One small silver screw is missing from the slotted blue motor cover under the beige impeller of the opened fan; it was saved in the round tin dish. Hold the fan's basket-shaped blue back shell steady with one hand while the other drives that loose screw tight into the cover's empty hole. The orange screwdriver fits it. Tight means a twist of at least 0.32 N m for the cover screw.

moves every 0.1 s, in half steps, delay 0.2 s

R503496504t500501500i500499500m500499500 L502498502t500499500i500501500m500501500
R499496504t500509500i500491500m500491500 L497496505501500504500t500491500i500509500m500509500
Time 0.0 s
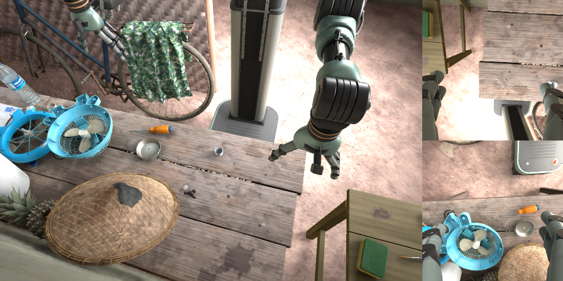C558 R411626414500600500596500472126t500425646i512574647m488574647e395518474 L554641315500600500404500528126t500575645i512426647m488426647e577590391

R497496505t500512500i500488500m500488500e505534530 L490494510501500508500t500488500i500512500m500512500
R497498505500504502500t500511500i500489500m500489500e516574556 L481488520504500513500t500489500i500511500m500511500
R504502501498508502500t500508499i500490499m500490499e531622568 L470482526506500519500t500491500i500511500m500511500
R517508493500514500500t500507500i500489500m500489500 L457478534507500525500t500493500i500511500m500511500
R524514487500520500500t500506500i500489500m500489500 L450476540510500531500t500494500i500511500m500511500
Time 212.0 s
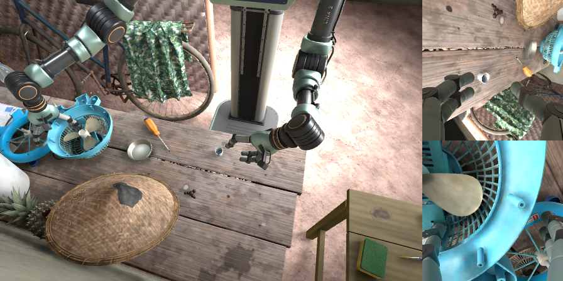C558 R351683375487599495420486442126t500425645i512574647m488574646e415614433 L516671343432571519432429520050t500534646i512467646m488467647e578645407

R509498504
R509498504
R509496503
hold
R507496503
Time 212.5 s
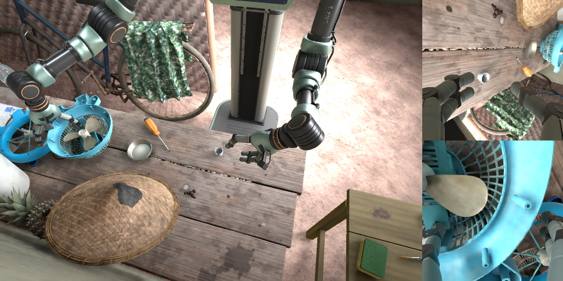C558 R352683375487599495420486442126t500425645i512574647m488574646e415615435 L516671343432571519432429520050t500534646i512467646m488467647e578645407

R507496503
R507496503
hold
hold
hold
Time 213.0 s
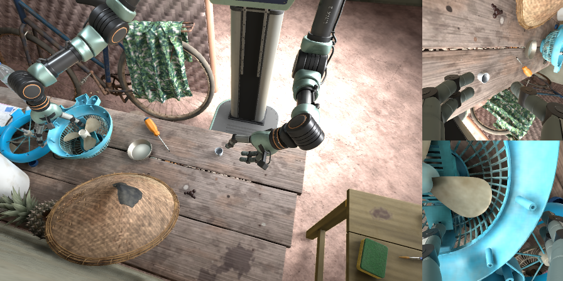C558 R353683375487599495420486442126t500425645i512574647m488574646e415616436 L516671343432571519432429520050t500534646i512467646m488467647e578645407

hold
R504492501
R508486501
R519488503
R528494507
R524500508
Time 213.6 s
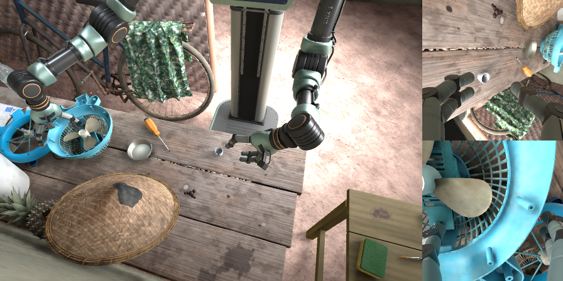C558 R354681375487599495420486442126t500425645i512574647m488574646e415617437 L516671343432571519432429520050t500534646i512467646m488467647e578645407

R515506505
R507508503
R502504502
R500502500
hold
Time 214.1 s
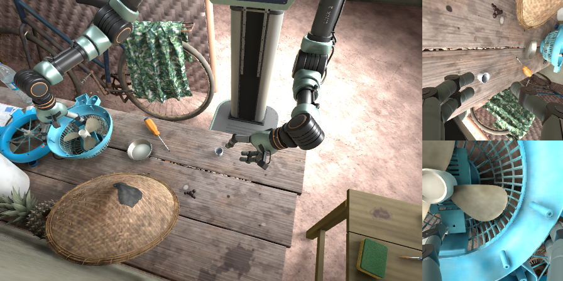C558 R357683376487599495420486442126t500425645i512575646m488574646e416619440 L516671343432571519432429520050t500534646i512467646m488467647e578645407

R500498498
Ri500499500
R500496498
R500498500
R498498500
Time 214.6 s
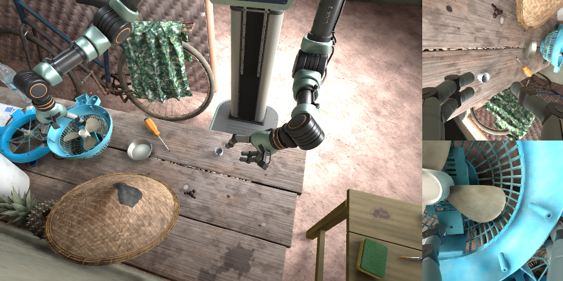C558 R357683376487599495420487442126t500425645i512573647m488574646e416619439 L516671343432571519432429520050t500534646i512467646m488467647e578645407

hold
R498496500i500501500
hold
R498496500
hold
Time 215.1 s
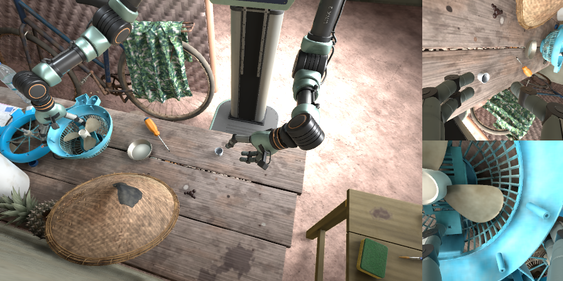C558 R356683375487599495420487442126t500425645i512574646m488574646e416618438 L516671343432571519432429520050t500534646i512467646m488467647e578645407

R500498500t500501501
hold
hold
hold
R504494501
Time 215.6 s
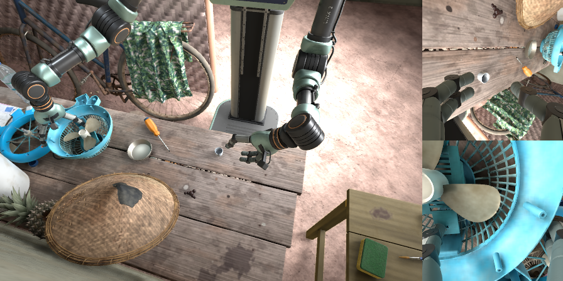C558 R356683375487599495420487442126t500425646i512574646m488574646e416618437 L516671343432571519432429520050t500534646i512467646m488467647e578645407

R504492501
R499488504500504500500
R491486506500508500500t500500499
R481488509500514500500
R476494513500516500500
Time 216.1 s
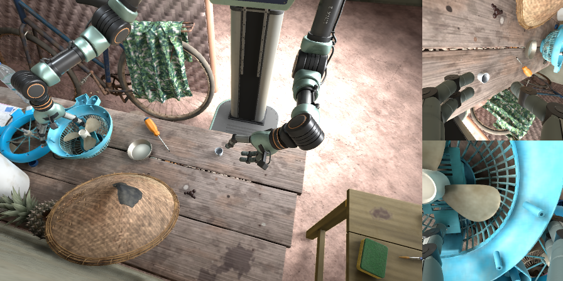C558 R355682375487599496418487444126t500425646i512574646m488574646e416617438 L516671343432571519432429520050t500534646i512467646m488467647e578645407

R479500510498512502500t500499500
R491506508498508502500
R499506506500504500500
R503502504
R504500501
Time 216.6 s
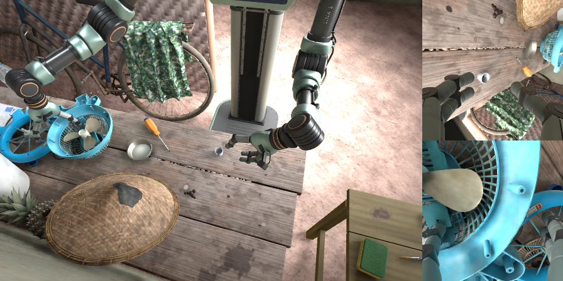C558 R351682378486599497413486453126t500424645i512574646m488574646e415615436 L516671343432571519432429520050t500534646i512467646m488467647e578645407

hold
R505500503500502502500t500501500
R505498503500504502500
R507500503500504500500
R505500503498504500500
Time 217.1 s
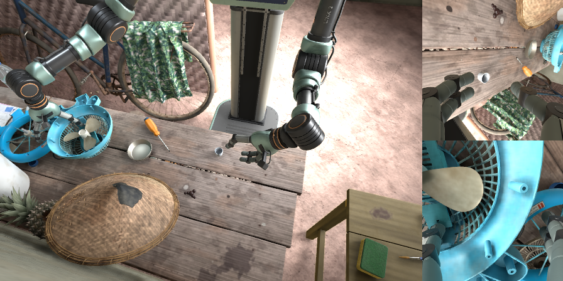C558 R351682378486599497413487453126t500425645i512574646m488574646e415615436 L516671343432571519432429520050t500534646i512467646m488467647e578645407

hold
hold
hold
R506500499500498502500
R508500497500496502500
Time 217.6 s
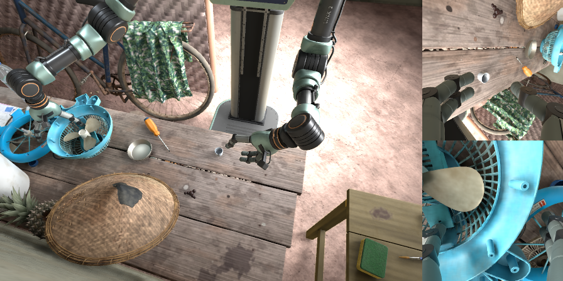C558 R351682378487599497412487455126t500425645i512574646m488574646e415615436 L516671343432571519432429520050t500534646i512467646m488467647e578645407

R509500494498494502500
R509500494498494502500t500500501
R509500494498492500500
R509500494500492500500
R508500497500494502500
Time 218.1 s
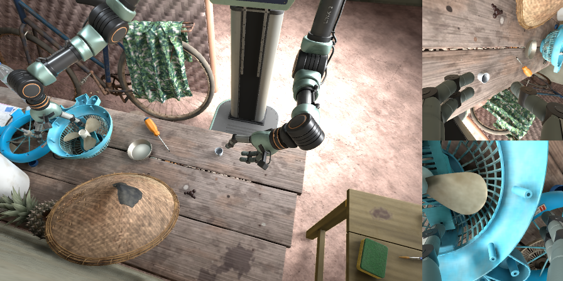C558 R353682377487599497414487451126t500424645i512574646m488574646e415616436 L516671343432571519432429520050t500534646i512467646m488467647e578645407

R508500497498494502500t500501500
R506500499
hold
R502500502
hold
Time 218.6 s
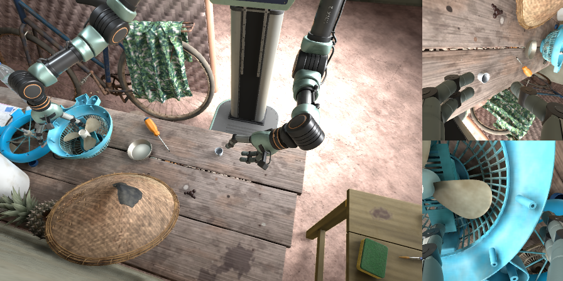C558 R354682375487599496416487447126t500424646i512574646m488574646e416616436 L516671343432571519432429520050t500534646i512467646m488467647e578645407

Rt500502500
R502494500
R504490499500498502500
R508488497500492502500
R515488495500488500500t500499500
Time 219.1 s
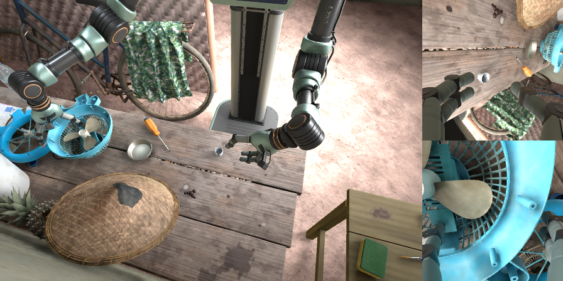C558 R354682375487599496416487447126t500426645i512574646m488574646e416616436 L516671343432571519432429520050t500534646i512467646m488467647e578645407

R521494492498488500500
R521500492498490500500
R515506495500494500500
R508504499
hold
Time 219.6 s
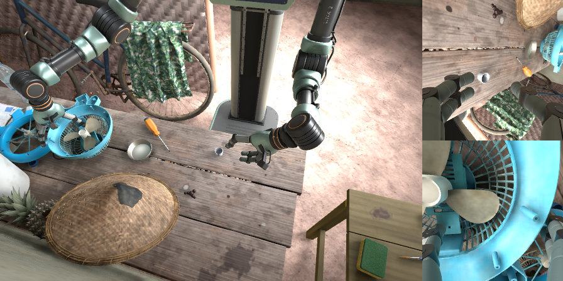C558 R357681373487599494422486440126t500425645i512574646m488574646e417618437 L516671343432571519432429520050t500534646i512467646m488467647e578645407

R502498502
hold
hold
R500500502
R498502502
hold
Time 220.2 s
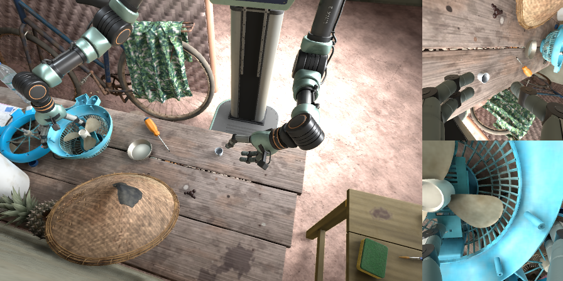C558 R358683373487599495422486439126t500425645i512574646m488574646e417618437 L516671343432571519432429520050t500534646i512467646m488467647e578645407

R500498502
R501498504
R499498504
hold
hold
hold
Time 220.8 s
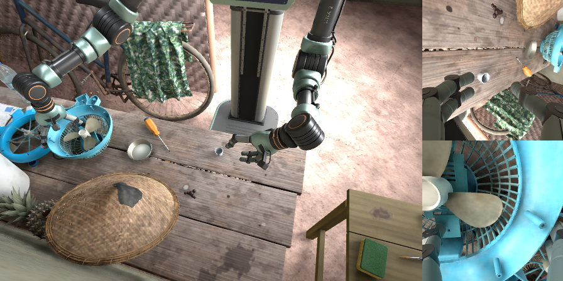C558 R357683374487599495422486439126t500425645i512574646m488574646e417618437 L516671343432571519432429520050t500534646i512467646m488467647e578645407

hold
R502494502
R504490501
R509486504500496500500
R512484510500492500500
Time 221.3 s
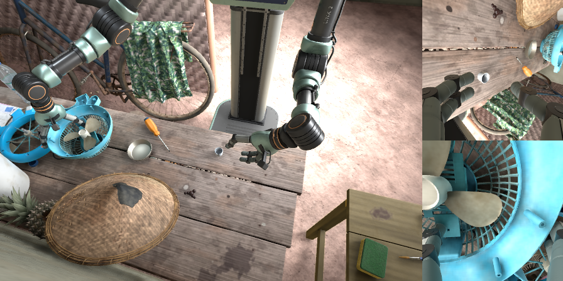C558 R357683374487599495422486439126t500425645i512574646m488574646e417618437 L516671343432571519432429520050t500534646i512467646m488467647e578645407

R513490514500488500500
R513496516500488500500
R509502515500492500500
R504504511i500498501
R503504506i500497501
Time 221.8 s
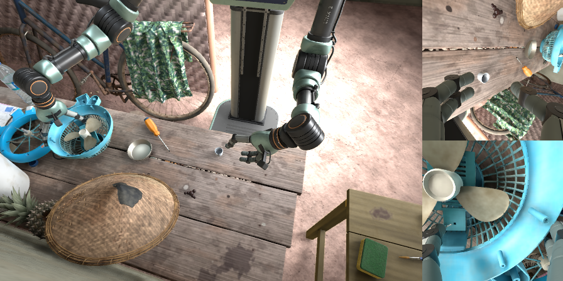C558 R359681376487599494427486433126t500425645i512576646m488574646e416620443 L516671343432571519432429520050t500534646i512467646m488467647e578645407

Ri500496501
Ri500496502
Ri500496502
hold
hold
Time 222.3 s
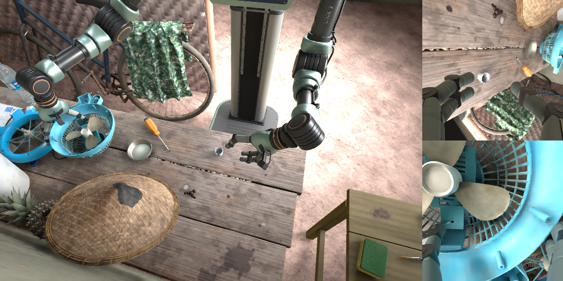C558 R359682377487599494427486433126t500425645i512575646m488574646e416620443 L516671343432571519432429520050t500534646i512467646m488467647e578645407

hold
Ri500497501
hold
hold
hold
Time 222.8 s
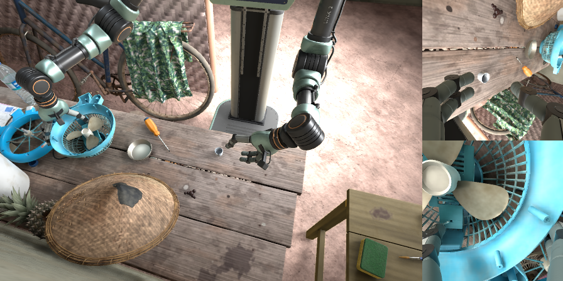C558 R359682377488599494427487433126t500424645i512573647m488574646e416620443 L516671343432571519432429520050t500534646i512467646m488467647e578645407

hold
Rt500501501i500499500
Ri500500501
Ri500501500
R499494504498506500500t500502501
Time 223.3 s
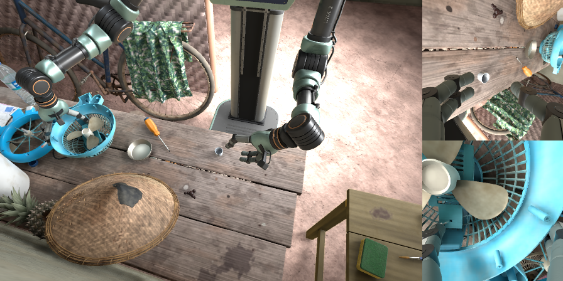C558 R359682377488599494427487433126t500424645i512572647m488574646e416620443 L516671343432571519432429520050t500534646i512467646m488467647e578645407

R493492505498516500500i500499500
R496492499500518502500
R503494485500514502500i500501500
R509500484500508500500t500500499
R508506490t500499499
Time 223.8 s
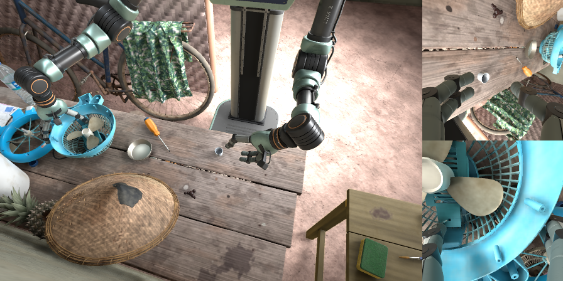C558 R358681377487599495421487440126t500426646i512573647m488574646e416620441 L516671343432571519432429520050t500534646i512467646m488467647e578645407

R506508499
R504504501
R501500504
hold
R501496504
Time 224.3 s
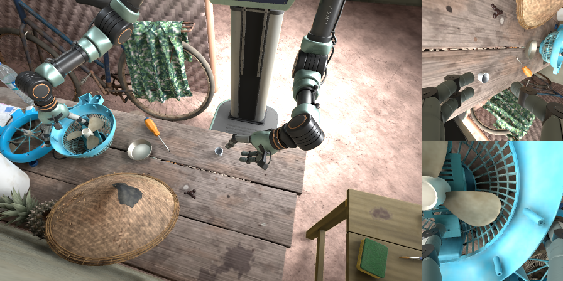C558 R359683375487599495420487442126t500425645i512574647m488574646e417620440 L516671343432571519432429520050t500534646i512467646m488467647e578645407

R501496504
hold
R500498502
hold
hold
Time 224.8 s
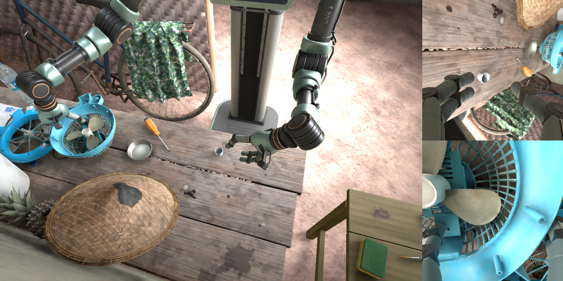C558 R359683375487599495420487442126t500425645i512574647m488574646e417620440 L516671343432571519432429520050t500534646i512467646m488467647e578645407

hold
hold
hold
R502496502
R502494502500502500500
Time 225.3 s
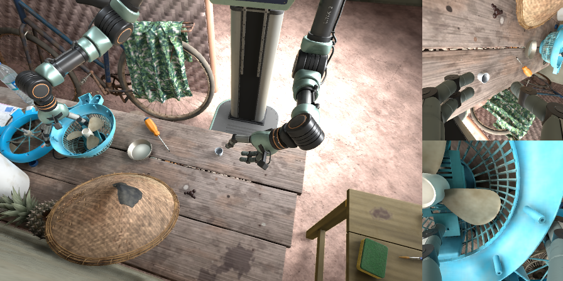C558 R359683375487599495420487442126t500425645i512574647m488574646e417620440 L516671343432571519432429520050t500534646i512467646m488467647e578645407

R503490504500506502500
R502486512498512502500
R502484522498518500500
R502490532500520500500
R502496534500516500500
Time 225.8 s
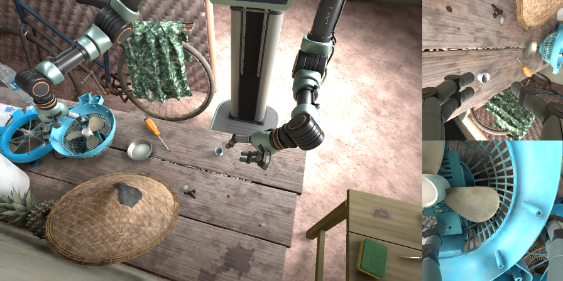C558 R359681377486599496415486449126t500425645i512574647m488574646e416620443 L516671343432571519432429520050t500534646i512467646m488467647e578645407

R503506526500508500500
R502508514
R501508504
R500504500
hold
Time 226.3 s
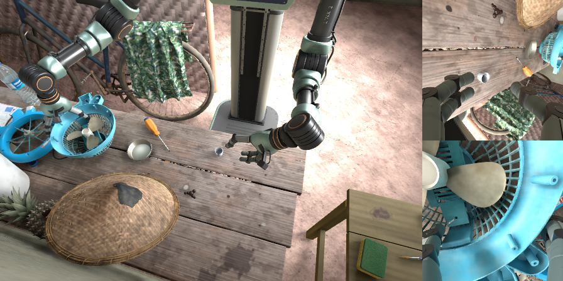C558 R359683383486599497412486455126t500425645i512574647m488574646e415621448 L516671343432571519432429520050t500534646i512467646m488467647e578645407

R500498500
hold
R500496500
hold
R502496500
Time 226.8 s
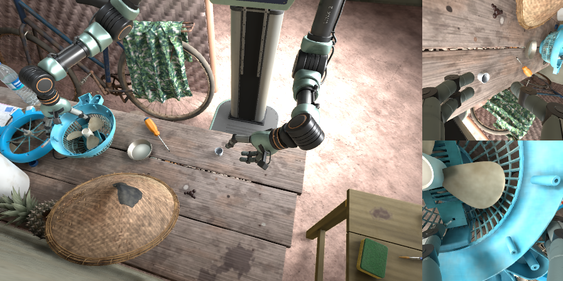C558 R358683382486599497412486455126t500425645i512574647m488574646e415621447 L516671343432571519432429520050t500534646i512467646m488467647e578645407

hold
hold
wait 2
R500496500
R500496498
hold
